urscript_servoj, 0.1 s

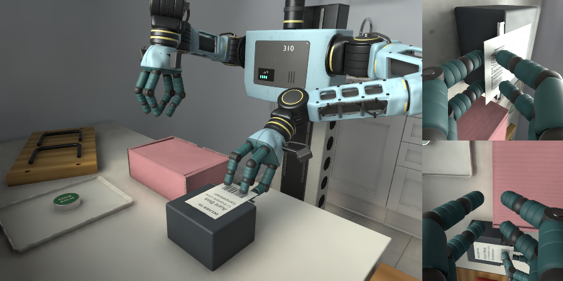R joints 100 5 -82 59 -95 96 53, 577 -6 202, 17 0 -98, -98 -1 -17, 16, tips 19 -16 131, 19 16 131, -19 16 131, -19 -16 131. L joints 80 63 -99 127 -161 64 86, 548 210 79, 82 0 -57, 57 0 82, 9, tips 19 11 132, 19 -15 131, -19 -15 131, -19 15 131. Torso joints 596. Base. Camera 936 524 348, -66 -67 -33, -71 70 0
servoj([1.7366, 0.0906, -1.4323, 1.0259, -1.6516, 1.6808, 0.9168]) # right
rq_move(219) # right
set_thumb([0.019, -0.016, 0.131]) # right
set_index([0.019, 0.016, 0.131]) # right
set_middle([-0.019, 0.016, 0.131]) # right
set_ring([-0.019, -0.016, 0.131]) # right
servoj([1.3932, 1.0966, -1.7245, 2.2122, -2.8157, 1.1152, 1.4989]) # left
rq_move(234) # left
set_thumb([0.019, 0.011, 0.132]) # left
set_index([0.019, -0.015, 0.131]) # left
set_middle([-0.019, -0.015, 0.131]) # left
set_ring([-0.019, 0.015, 0.131]) # left
set_torso([0.596])
set_base([0.000, 0.000, 0.0000])

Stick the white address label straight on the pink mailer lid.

servoj([1.3934, 1.0938, -1.7236, 2.2070, -2.8148, 1.1126, 1.4974]) # left
rq_move(255) # left
set_thumb([0.019, 0.005, 0.131]) # left
set_index([0.019, -0.010, 0.131]) # left
set_middle([-0.019, -0.010, 0.131]) # left
set_ring([-0.019, 0.010, 0.131]) # left
set_base([0.000, 0.000, -0.0005])
